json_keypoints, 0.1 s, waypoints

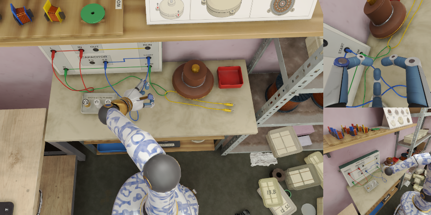R 523 -14 131, 56 -56 -61, -61 21 -76, 21, tips 0 -18 132, 16 10 133, -16 9 133. Base. Camera 55 -16 1129, 36 -4 -93, -13 -99 -1
{"arm": {"points": [455.3, 53.0, 204.5, 535.5, -18.4, 147.0, 510.2, -9.6, 115.6], "thumb": [0.0, -18.4, 132.3], "index": [16.1, 9.5, 132.7], "middle": [-16.1, 9.5, 132.6]}, "base": [0.0, 0.0, 0.000]}

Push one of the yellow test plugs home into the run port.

{"arm": {"points": [452.1, 28.7, 205.3, 518.2, -52.0, 142.6, 494.5, -37.8, 112.7], "index": [15.6, 9.7, 133.1], "middle": [-15.9, 9.3, 132.1]}, "base": [0.0, 0.1, 0.000]}
